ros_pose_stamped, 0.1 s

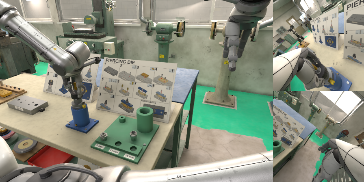R 544 -442 1250, 0 0 -100, 100 0 0, 104, tips 9 -10 133, 25 112 135, 7 113 135, -11 113 131. L 564 155 1028, -1 0 -100, -38 -92 0, 43, tips 14 -21 134, 26 -79 135, 7 -80 135, -10 -43 66. Base. Camera -2 -413 1400, 81 38 -44, 41 -91 -3
right_pose: {position: {x: 0.5444, y: -0.4416, z: 1.2499}, orientation: {x: -0.707, y: -0.707, z: 0.000, w: 0.002}}
right_gripper: {position: 0.1037}
right_thumb: {thumb_x: 0.0088, thumb_y: -0.0100, thumb_z: 0.1331}
right_index: {index_x: 0.0249, index_y: 0.1123, index_z: 0.1349}
right_middle: {middle_x: 0.0065, middle_y: 0.1127, middle_z: 0.1353}
right_ring: {ring_x: -0.0114, ring_y: 0.1131, ring_z: 0.1313}
left_pose: {position: {x: 0.5645, y: 0.1554, z: 1.0277}, orientation: {x: -0.981, y: 0.195, z: 0.004, w: 0.001}}
left_gripper: {position: 0.0427}
left_thumb: {thumb_x: 0.0137, thumb_y: -0.0206, thumb_z: 0.1338}
left_index: {index_x: 0.0257, index_y: -0.0795, index_z: 0.1354}
left_middle: {middle_x: 0.0066, middle_y: -0.0795, middle_z: 0.1353}
left_ring: {ring_x: -0.0103, ring_y: -0.0433, ring_z: 0.0663}
base: {forward: 0.0000, left: 0.0000, turn_left: 0.000}

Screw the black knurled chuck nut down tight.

right_pose: {position: {x: 0.5444, y: -0.4408, z: 1.2502}, orientation: {x: -0.707, y: -0.707, z: 0.000, w: 0.001}}
right_thumb: {thumb_x: 0.0088, thumb_y: -0.0099, thumb_z: 0.1331}
left_pose: {position: {x: 0.5646, y: 0.1556, z: 1.0281}, orientation: {x: -0.901, y: 0.435, z: 0.000, w: -0.002}}
left_gripper: {position: 0.0279}
left_thumb: {thumb_x: 0.0157, thumb_y: -0.0496, thumb_z: 0.1266}
left_index: {index_x: 0.0238, index_y: -0.0644, index_z: 0.1324}
left_middle: {middle_x: 0.0066, middle_y: -0.0653, middle_z: 0.1312}
left_ring: {ring_x: -0.0103, ring_y: -0.0432, ring_z: 0.0633}
base: {forward: 0.0001, left: 0.0000, turn_left: 0.000}
